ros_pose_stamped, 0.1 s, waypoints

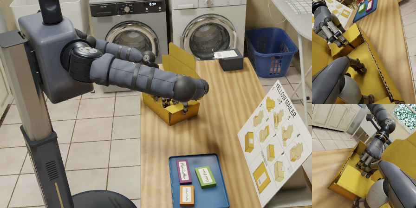R 499 -110 71, 2 21 -98, 3 98 21, 58, tips 15 11 125, 24 82 124, 7 85 124, -10 42 58, -21 41 52. L 491 53 17, 1 -1 -100, -8 100 -1, 59, tips 14 -10 124, 24 -83 125, 6 -85 125, -10 -40 65, -21 -39 59. Base. Camera -311 -1394 1084, 40 74 -55, 86 -51 -7
right_pose: {position: {x: 0.4993, y: -0.1103, z: 0.0711}, orientation: {x: 0.015, y: 0.994, z: 0.107, w: 0.010}}
right_gripper: {position: 0.0575}
right_thumb: {thumb_x: 0.0154, thumb_y: 0.0108, thumb_z: 0.1248}
right_index: {index_x: 0.0240, index_y: 0.0819, index_z: 0.1245}
right_middle: {middle_x: 0.0070, middle_y: 0.0847, middle_z: 0.1238}
right_ring: {ring_x: -0.0097, ring_y: 0.0423, ring_z: 0.0579}
right_little: {little_x: -0.0212, little_y: 0.0410, little_z: 0.0524}
left_pose: {position: {x: 0.4912, y: 0.0532, z: 0.0168}, orientation: {x: -0.038, y: 0.999, z: -0.005, w: 0.005}}
left_gripper: {position: 0.0591}
left_thumb: {thumb_x: 0.0142, thumb_y: -0.0098, thumb_z: 0.1236}
left_index: {index_x: 0.0238, index_y: -0.0832, index_z: 0.1251}
left_middle: {middle_x: 0.0058, middle_y: -0.0845, middle_z: 0.1251}
left_ring: {ring_x: -0.0101, ring_y: -0.0402, ring_z: 0.0649}
left_little: {little_x: -0.0212, little_y: -0.0389, little_z: 0.0588}
base: {forward: 0.0000, left: 0.0000, turn_left: 0.000}

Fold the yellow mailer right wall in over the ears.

right_pose: {position: {x: 0.5001, y: -0.1197, z: 0.0673}, orientation: {x: 0.014, y: 0.991, z: 0.136, w: 0.000}}
right_gripper: {position: 0.0417}
right_thumb: {thumb_x: 0.0175, thumb_y: 0.0466, thumb_z: 0.1158}
right_index: {index_x: 0.0221, index_y: 0.0574, index_z: 0.1207}
right_middle: {middle_x: 0.0059, middle_y: 0.0603, middle_z: 0.1194}
right_ring: {ring_x: -0.0107, ring_y: 0.0424, ring_z: 0.0572}
right_little: {little_x: -0.0212, little_y: 0.0410, little_z: 0.0514}
left_pose: {position: {x: 0.4910, y: 0.0561, z: 0.0014}, orientation: {x: -0.037, y: 0.999, z: -0.008, w: -0.003}}
left_gripper: {position: 0.0580}
left_thumb: {thumb_x: 0.0153, thumb_y: -0.0104, thumb_z: 0.1242}
left_index: {index_x: 0.0231, index_y: -0.0824, index_z: 0.1252}
left_middle: {middle_x: 0.0061, middle_y: -0.0835, middle_z: 0.1255}
left_ring: {ring_x: -0.0103, ring_y: -0.0400, ring_z: 0.0641}
left_little: {little_x: -0.0215, little_y: -0.0389, little_z: 0.0580}
